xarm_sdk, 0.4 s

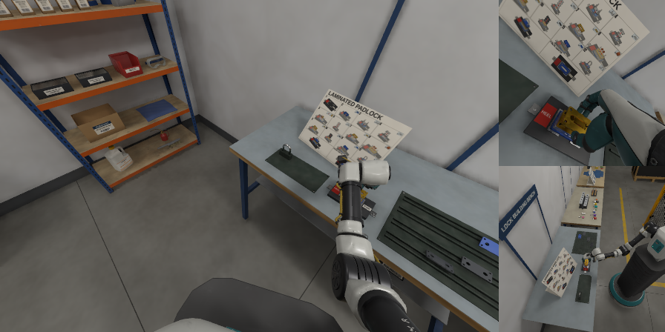R 620 -284 76, -1 0 -100, 86 -50 -1, 35, tips 15 22 124, 24 72 125, 6 72 125, -10 43 56, -22 42 51. Base. Camera 70 18 691, 66 18 -73, 26 -96 0
arm.set_servo_cartesian([619.5, -284.4, 76.2, -179.3, 0.1, 59.9])
arm.set_gripper_position(307)
arm.move_thumb(15.2, 22.4, 124.0)
arm.move_index(23.7, 72.1, 125.2)
arm.move_middle(6.1, 72.2, 125.5)
arm.move_ring(-10.3, 43.0, 56.0)
arm.move_little(-22.1, 42.3, 50.8)
base.move(0.0, 0.0, 0.0)

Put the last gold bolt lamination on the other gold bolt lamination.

arm.set_servo_cartesian([619.4, -284.7, 66.2, -179.1, 0.1, 61.4])
arm.set_gripper_position(175)
arm.move_thumb(17.1, 42.7, 119.0)
arm.move_index(22.6, 61.8, 123.1)
arm.move_middle(5.8, 62.2, 122.7)
arm.move_ring(-10.6, 42.5, 55.8)
arm.move_little(-21.7, 42.2, 50.7)
